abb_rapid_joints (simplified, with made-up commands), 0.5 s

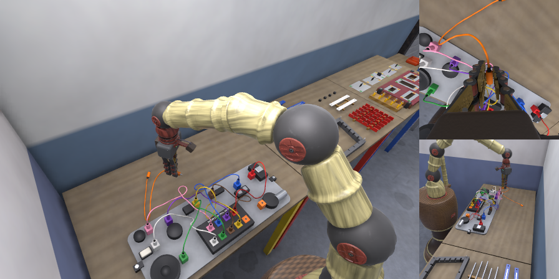R joints -28 19 18 82 -4 60 -20, 595 283 1027, 3 -4 -100, 76 -65 5, 13. Torso joints 176. Base. Camera 31 411 1755, 64 -31 -70, -38 -92 6
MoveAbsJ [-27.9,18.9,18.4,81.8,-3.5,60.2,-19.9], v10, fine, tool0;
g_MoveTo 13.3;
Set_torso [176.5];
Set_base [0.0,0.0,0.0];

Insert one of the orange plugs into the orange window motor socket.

MoveAbsJ [-14.6,10.3,20.7,89.3,-2.2,51.1,-16.5], v300, fine, tool0;
g_MoveTo 11.6;
Set_base [-0.1,0.0,0.0];
